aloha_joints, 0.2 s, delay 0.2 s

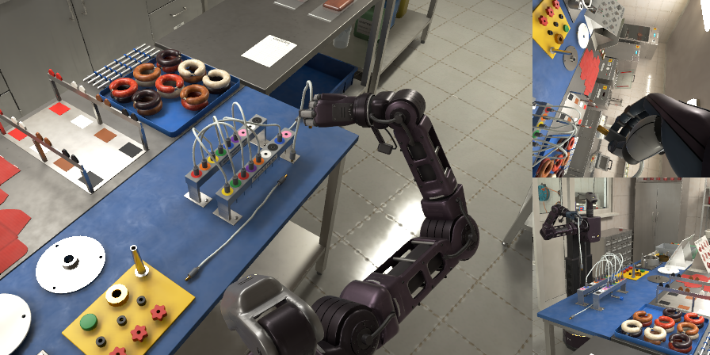R joints 141 101 -92 103 -70 71 106, 395 -447 459, 81 -26 -53, 40 90 17, 10, tips 12 27 104, 20 50 105, 5 50 105, -8 36 47, -18 35 43. Torso joints 743. Base. Camera -80 152 1077, 49 -48 -73, -70 -72 0
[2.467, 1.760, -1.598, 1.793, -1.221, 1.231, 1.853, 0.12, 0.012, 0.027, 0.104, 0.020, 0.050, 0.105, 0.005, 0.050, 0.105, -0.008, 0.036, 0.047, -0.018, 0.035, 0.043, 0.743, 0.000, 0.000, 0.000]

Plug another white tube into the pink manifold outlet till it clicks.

[2.494, 1.746, -1.544, 1.737, -1.135, 1.250, 1.743, 0.00, 0.014, 0.049, 0.095, 0.017, 0.037, 0.101, 0.005, 0.040, 0.099, -0.008, 0.036, 0.047, -0.018, 0.035, 0.043, 0.743, 0.000, 0.000, 0.000]
